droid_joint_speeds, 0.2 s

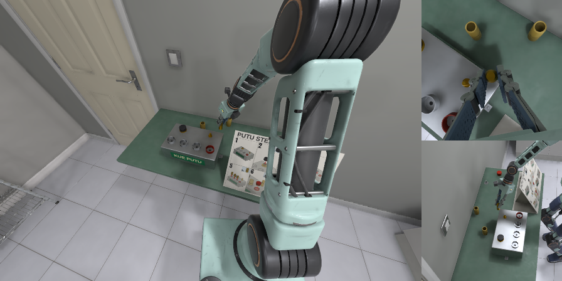R joints -5 25 0 110 28 26 127, 577 103 179, 34 24 -91, 56 -83 0, 20. Torso joints 372. Camera -3 138 705, 65 3 -76, 4 -100 0

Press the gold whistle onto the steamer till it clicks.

[-0.83, -0.30, -0.40, 0.35, -0.25, -0.26, 1.05, 0.93, 0.000]
